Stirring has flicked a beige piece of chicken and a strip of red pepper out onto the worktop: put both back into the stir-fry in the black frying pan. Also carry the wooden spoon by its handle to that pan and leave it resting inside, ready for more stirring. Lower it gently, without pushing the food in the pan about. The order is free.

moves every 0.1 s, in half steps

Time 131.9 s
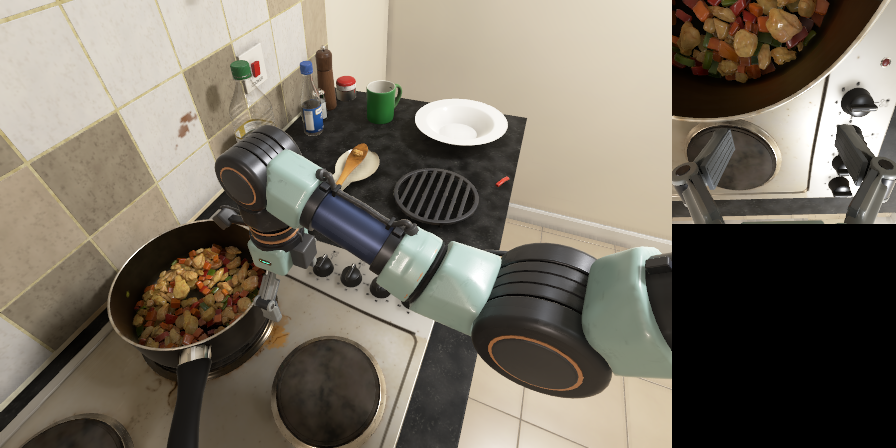C546 R477618329500600500542500591096e541572290

R500500500500500500460
R509500506500500500460
R523502516500502500460
R543504531500504500460
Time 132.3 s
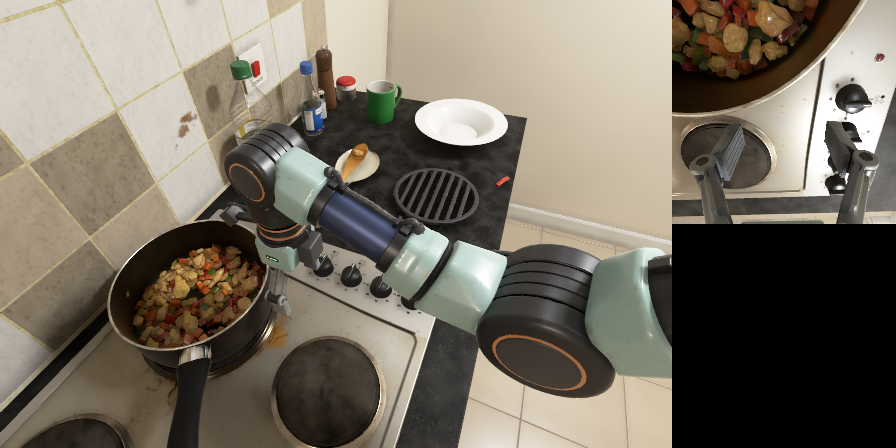C546 R480618331500600500543500590073e542573290

R561504542500504500460
R577506551500504500466
R582506555500506500500
R585508558
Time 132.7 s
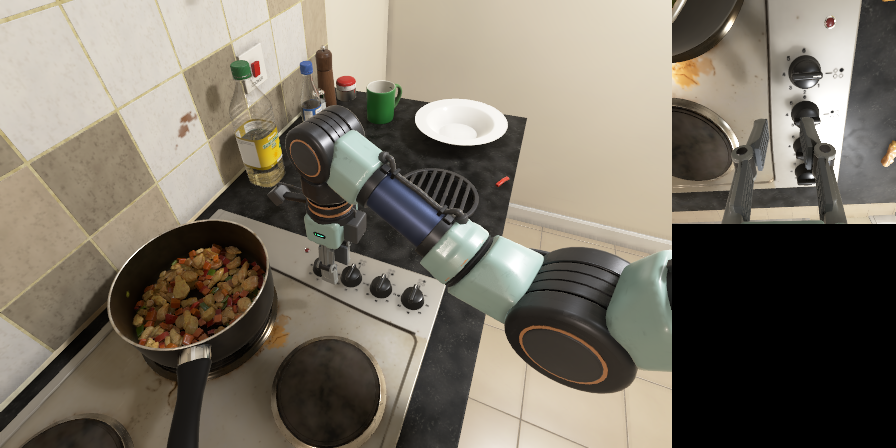C546 R496619342499600500546501589032e551577292

R585508558500506497500
R585506558500506497500
R586506560502506499500
R585508558500506500500
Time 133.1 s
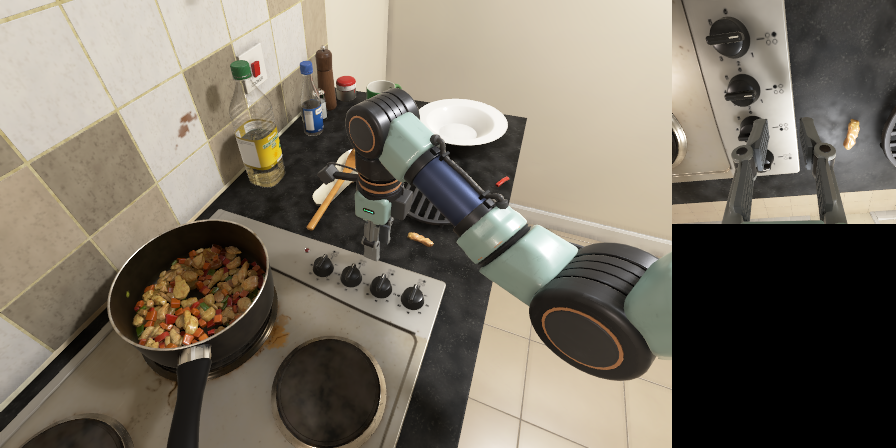C546 R514620354500600500549500587032e560580296

R583510556500506500500
R581516556502506499500
R574524550502504499500
R559526539500504497500
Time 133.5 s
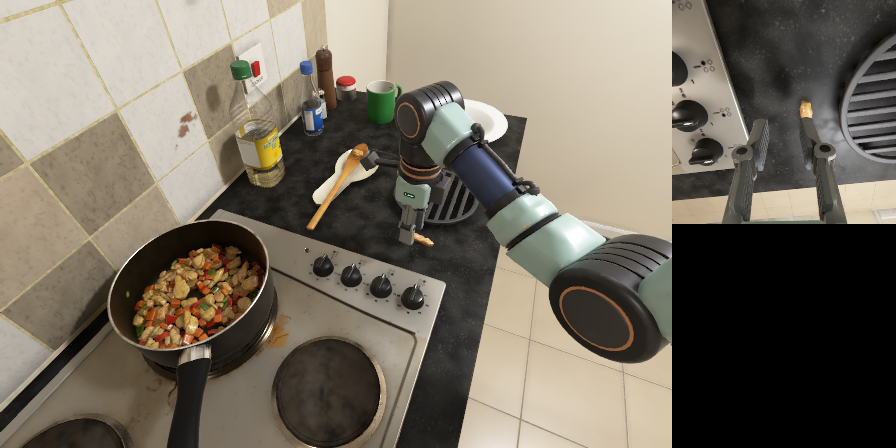C546 R530624365499600500552501585032e567580299

R542522529
R521514517502502499500
R510506508
hold
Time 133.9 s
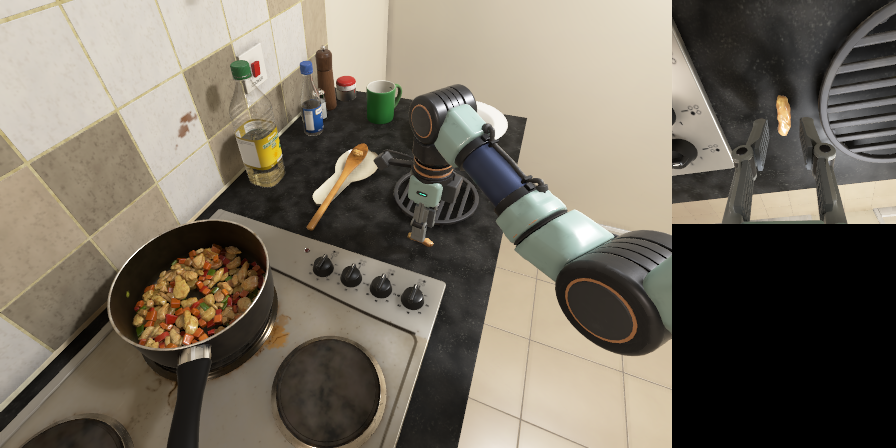C546 R534627368500600500554500584032e569580301

R499500498500500500500
hold
R500510500
R498522501500502500500
R500532500
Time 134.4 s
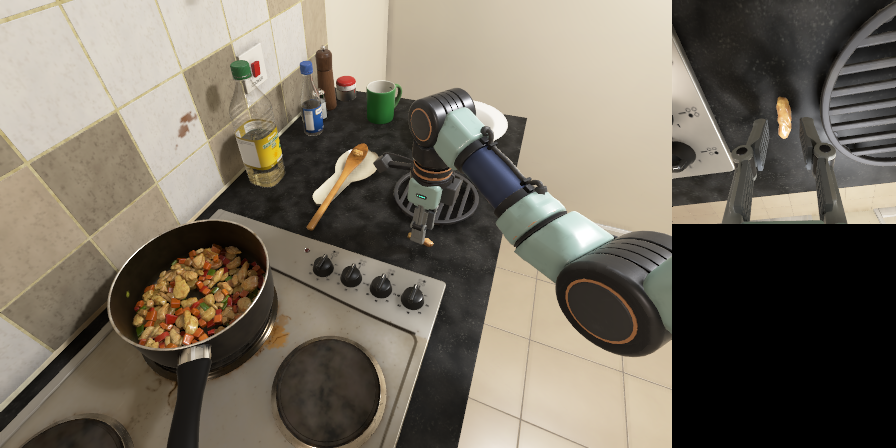C546 R534629368500600500554500584032e569580301

R498532501
R500524500
hold
hold
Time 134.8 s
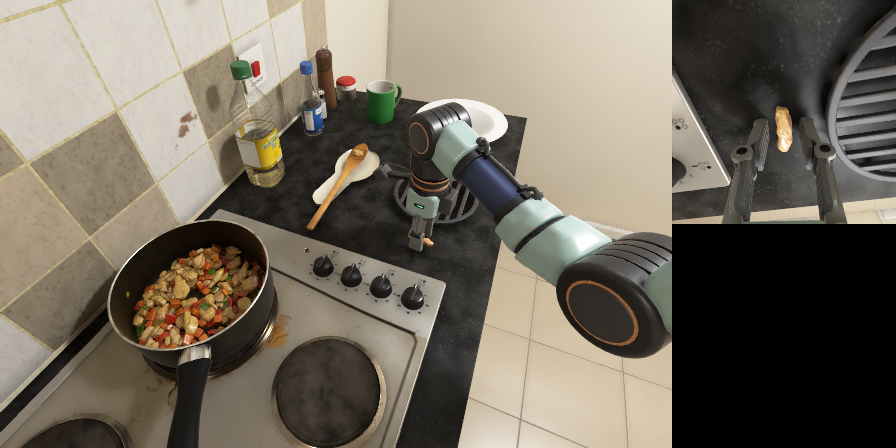C546 R534634368500600500554500584032e569580300

R500502500500500500483
hold
hold
hold
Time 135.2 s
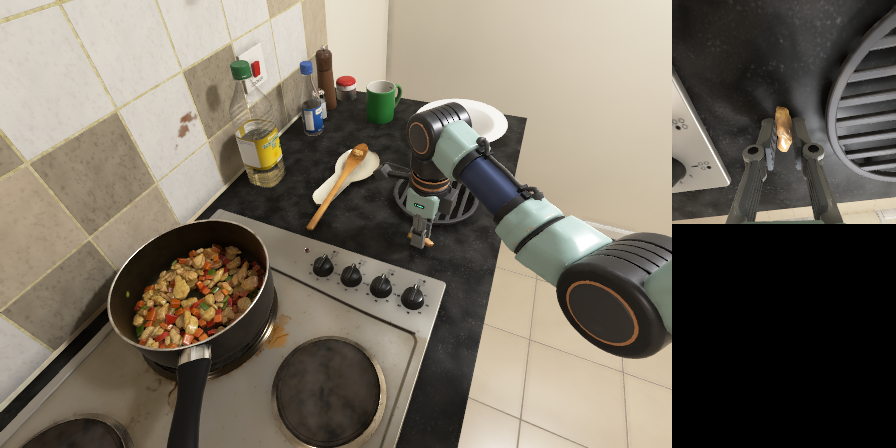C546 R534634368500600500554500584015e569580300

R500502500500500500497
hold
hold
R500492500500500500496
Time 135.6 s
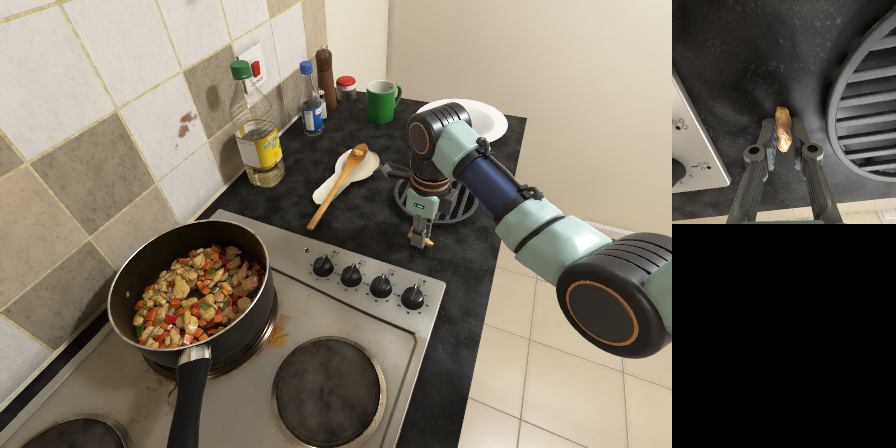C546 R534634368500600500554500584014e569580300

R500478500500500500490
R500456500
R500436500500500500510
R500434500
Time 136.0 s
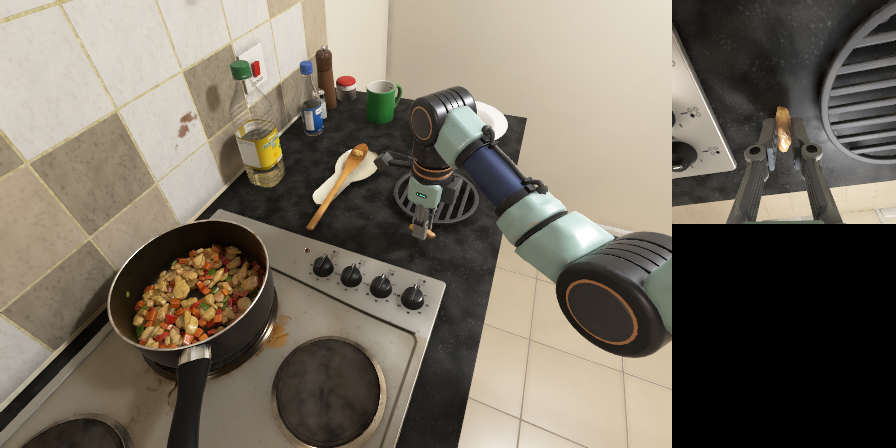C546 R534625368500600501554500584013e569580301

R500444500
R500466500
hold
R500498500499500498497
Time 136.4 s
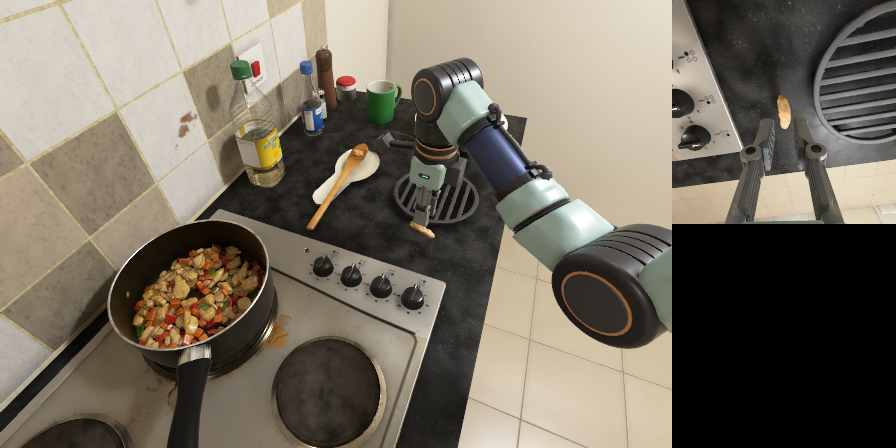C546 R534617368500600500554500584024e568579302

R500500500500500500490
hold
hold
hold
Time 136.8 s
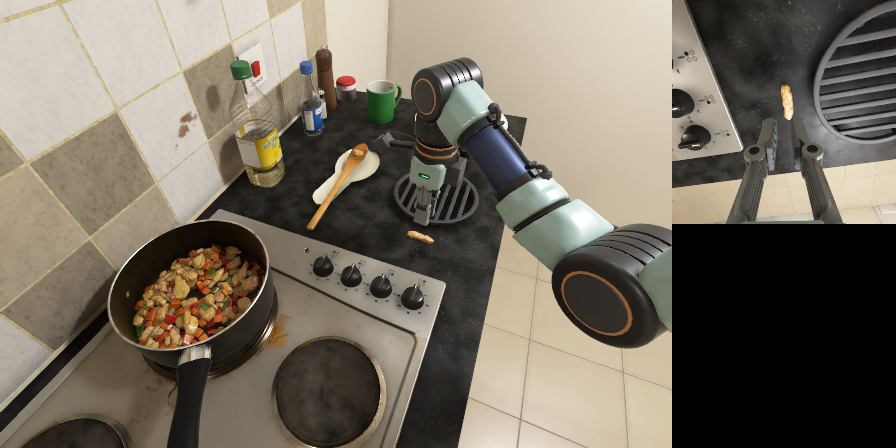C546 R534617368500600500554500584014e568579302

R501516502500498500510
R501532504500494500500
R502546506499492498500
R500550507500490500500
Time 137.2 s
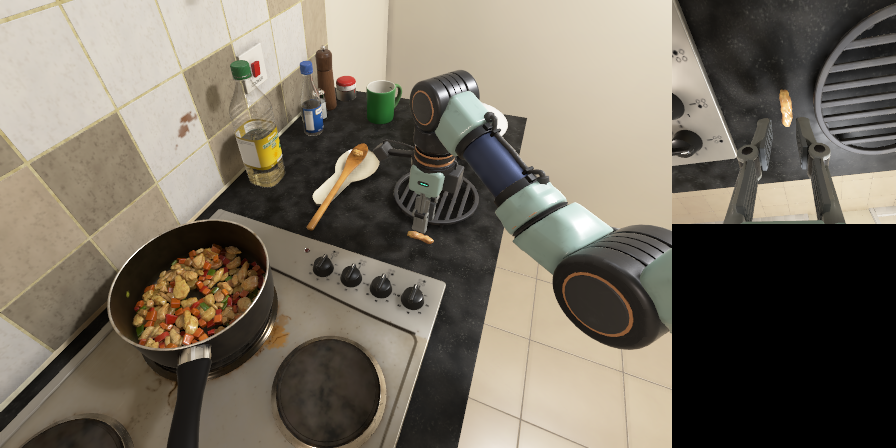C546 R534623369500600500551500586024e568579302

R501546504
R501540502
R500532500
R500526500
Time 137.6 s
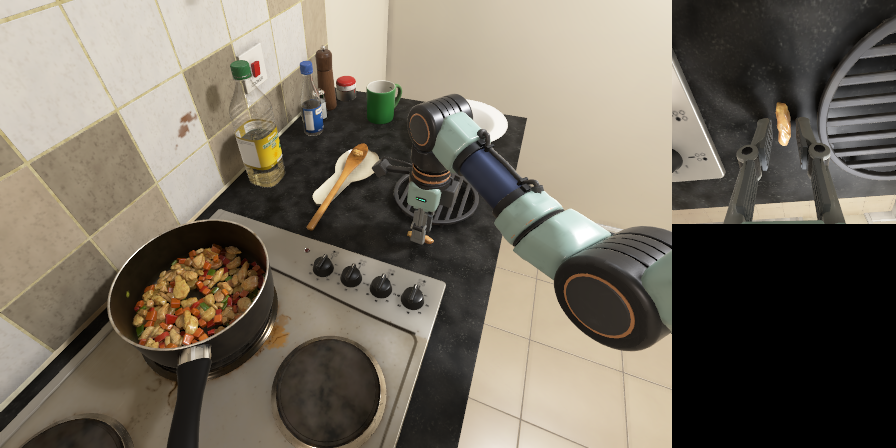C546 R534632370500600500549500587024e569580302

R500514500
hold
R500502500500500500490
R502502499500500500489
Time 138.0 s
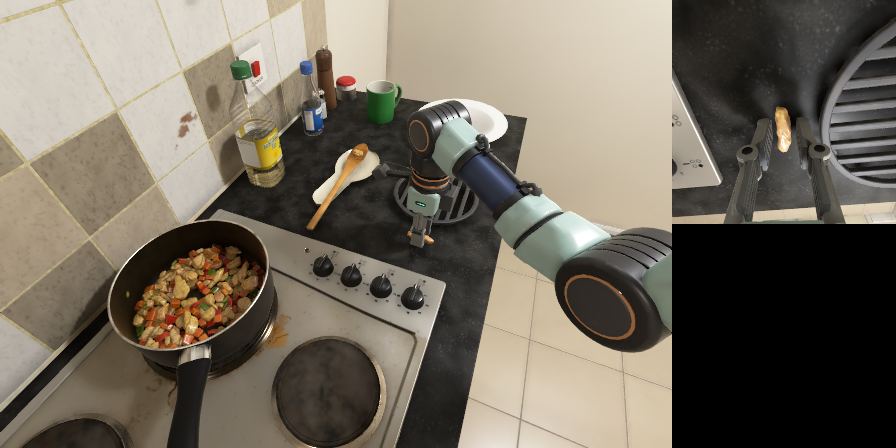C546 R534633370500600500549500587024e569580301

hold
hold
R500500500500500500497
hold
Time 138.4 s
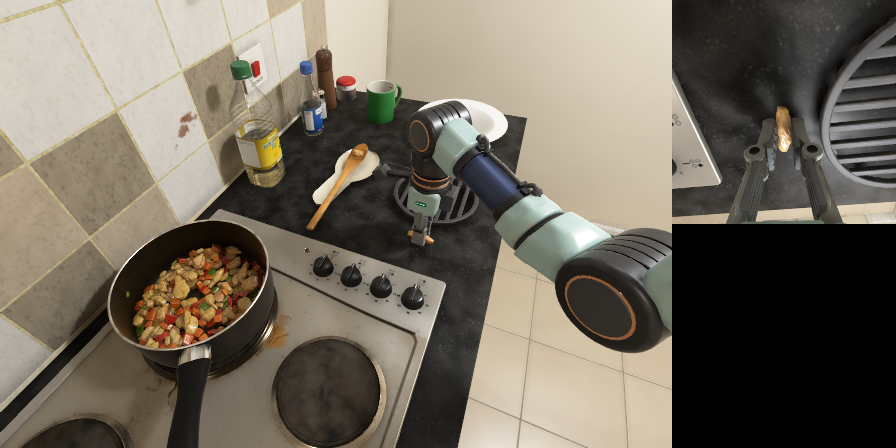C546 R534634370500600500549500587014e569580301

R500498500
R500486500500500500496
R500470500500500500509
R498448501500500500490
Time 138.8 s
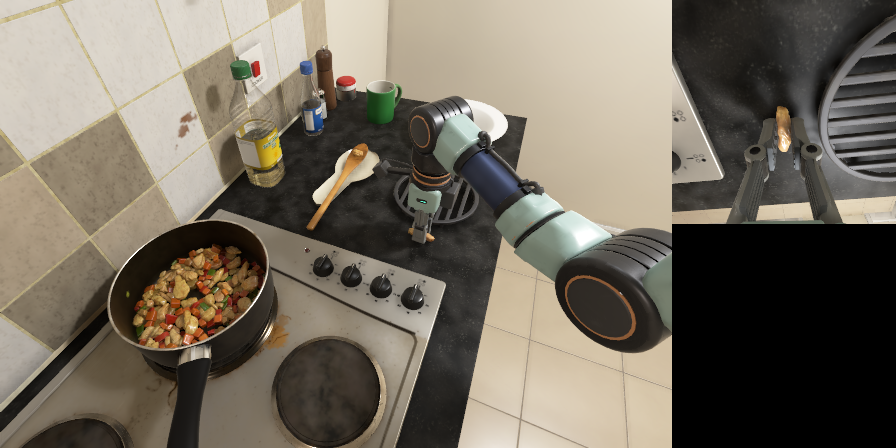C546 R534631370500600500549500587013e569580301

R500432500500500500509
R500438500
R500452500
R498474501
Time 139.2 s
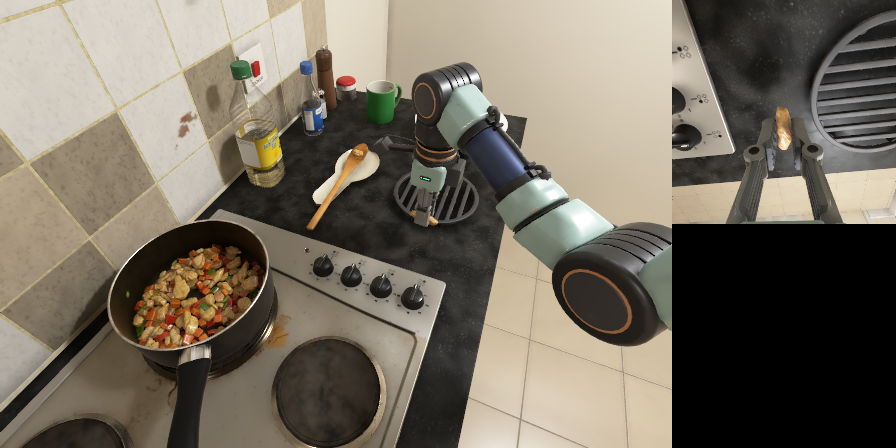C546 R534618370500600501549500587015e568579303

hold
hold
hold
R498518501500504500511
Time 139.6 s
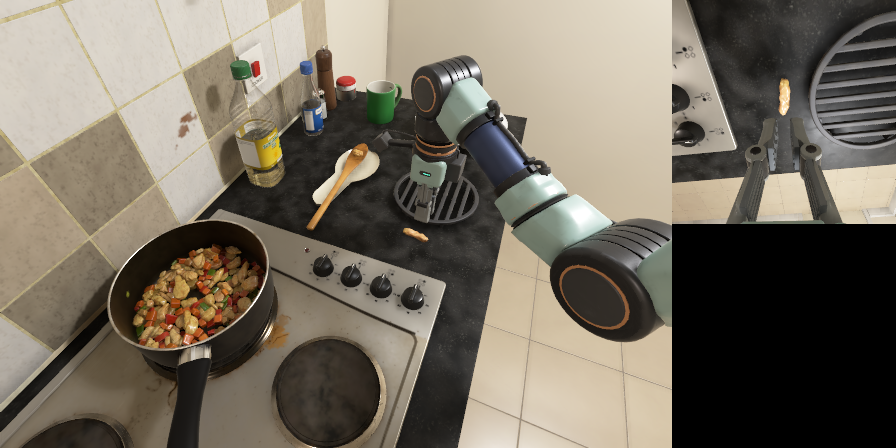C546 R534617370500600500549500587012e568578303

R498536501500508500500
R498550501500512500500
R497552502500512500500
R498546501500508500500
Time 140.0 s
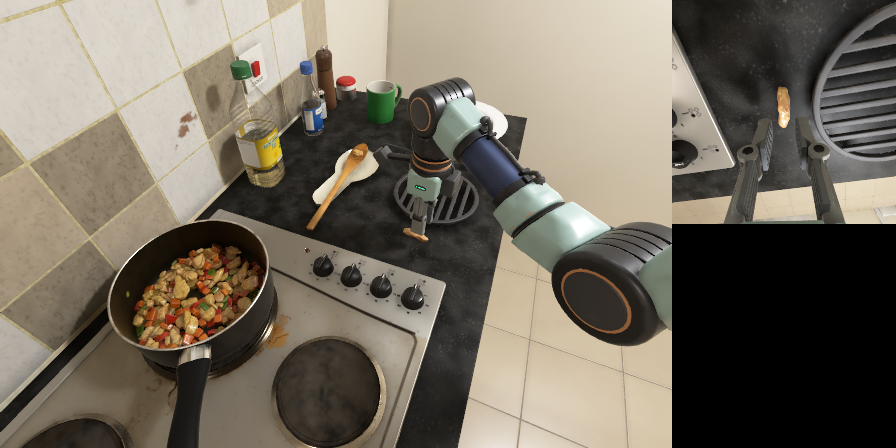C546 R534626370500600500555500583023e568579303

R498536501500504500500
R500528500
R500522500
R500514500
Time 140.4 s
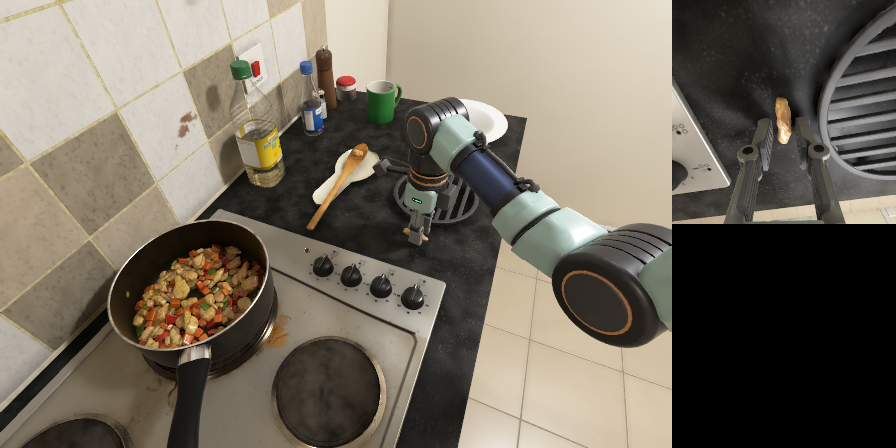C546 R534633370500600500557500582023e568579302

R500504500
R500502500500500500490
R500502500500500500489
hold
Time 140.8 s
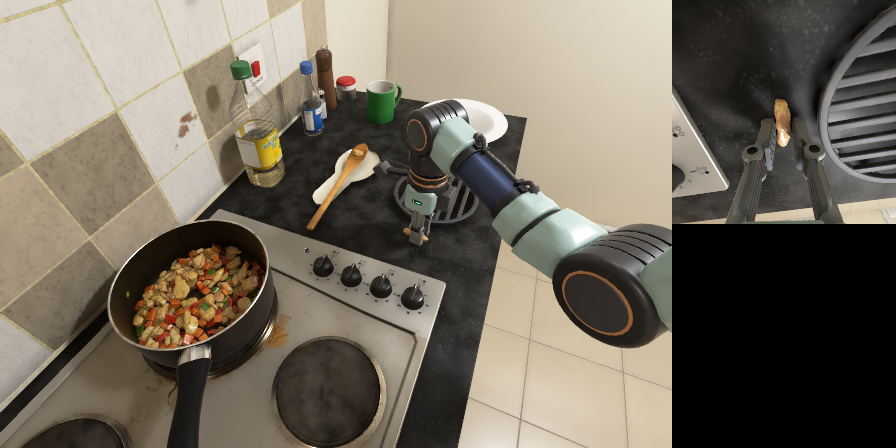C546 R534634370500600500557500582014e568579302

hold
hold
hold
R500492500
R500482500
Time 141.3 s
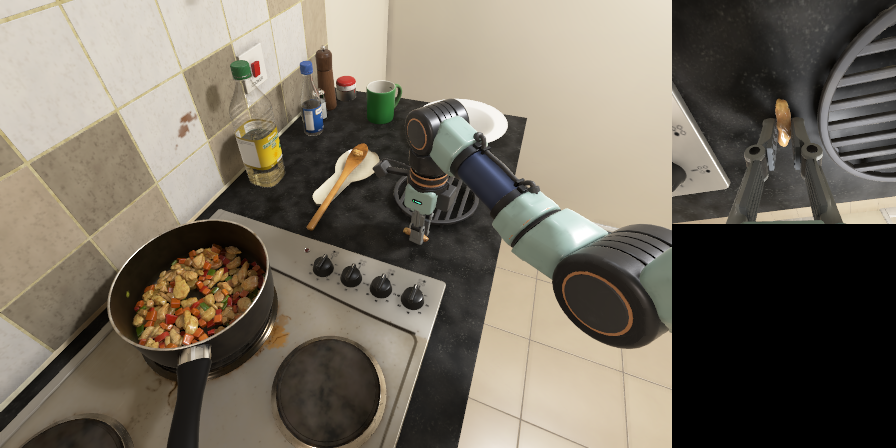C546 R534633370500600500557500582014e568579302

R500468500
R500460500
R500456500
R500462500
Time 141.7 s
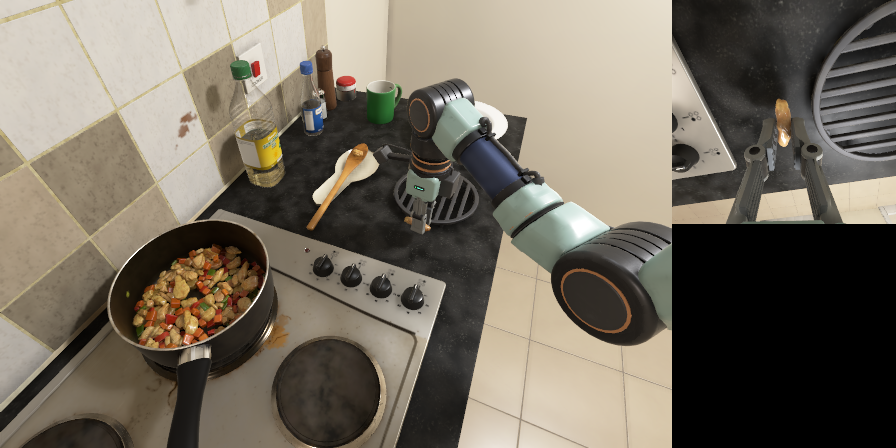C546 R534624370500600500557500582014e568579303

R500476500
hold
hold
hold
B504499500
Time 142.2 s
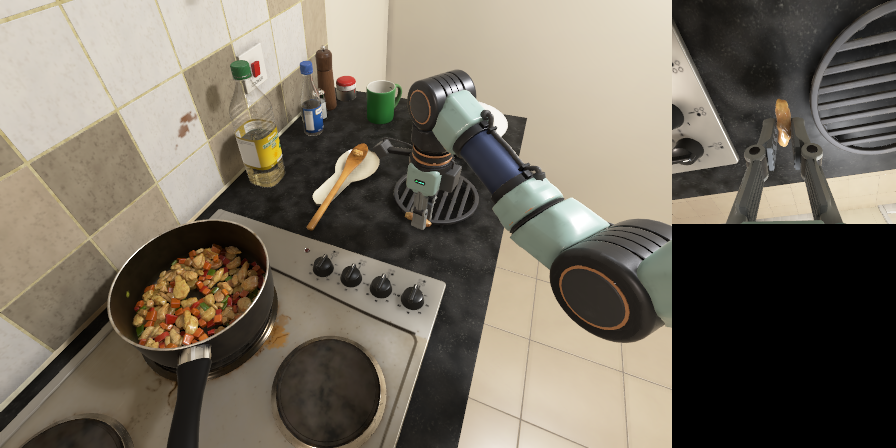C546 R534622370500600500557500582014e568579303

B515496500
B526494500
B527493500
B518495500
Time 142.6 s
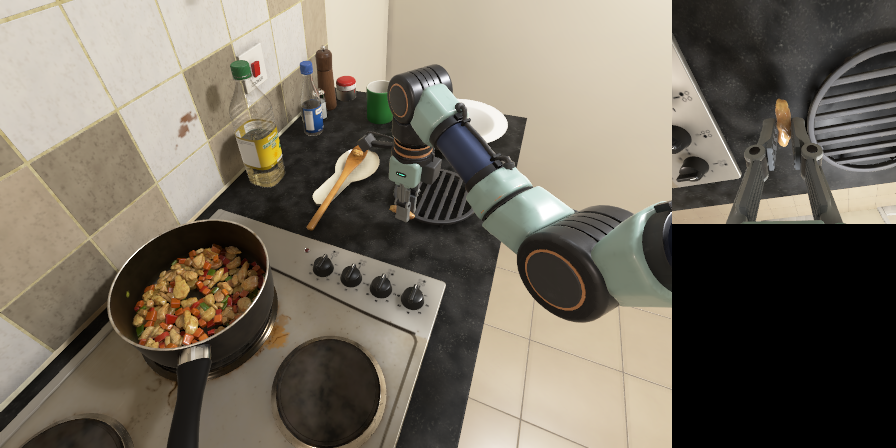C546 R526622376500600500557500582014e561579308

hold
hold
hold
hold
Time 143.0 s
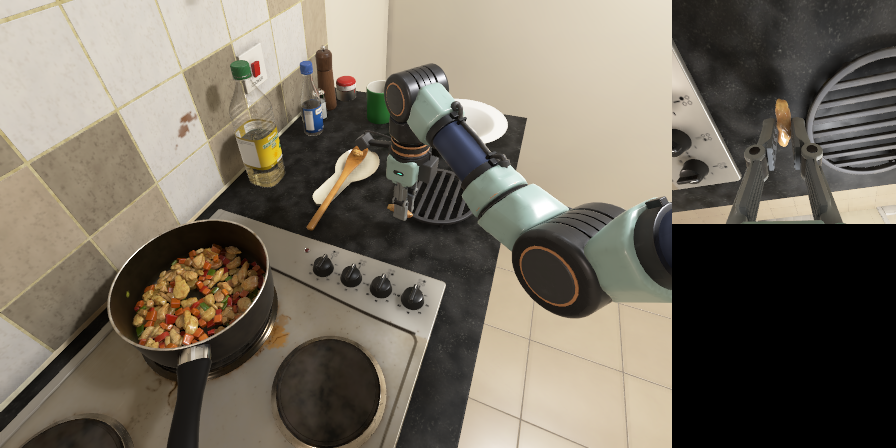C546 R526622377500600500557500582014e560578310

hold
R484494491500496500500
R467486481501492502500
R444476469504488502500
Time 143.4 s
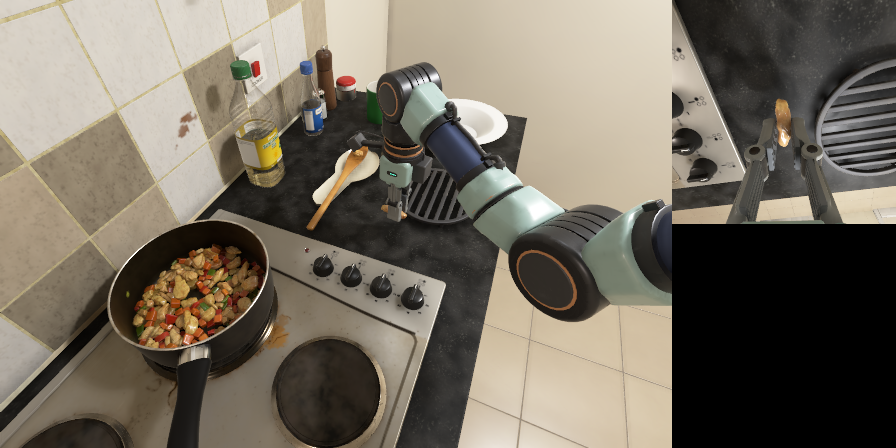C546 R521620374500600501554500584014e559579309

R431472460503486500500
R416468454501482502500
R412466451502480503500
R414468450502480503500
